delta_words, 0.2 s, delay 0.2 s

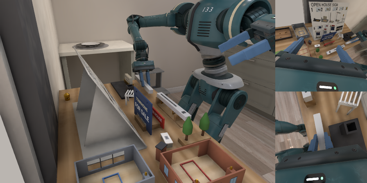R 40 346 889, 14 85 -50, -95 -3 -31, 21. L 221 92 443, -82 54 19, 21 -3 98, 110. Base. Camera 394, 0 40 92, 100 1 0

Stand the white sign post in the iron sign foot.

R left 8 up 48 near 3 tipnear 1 ccw 8 tipleft 13 close 21 L right 0 B500500500
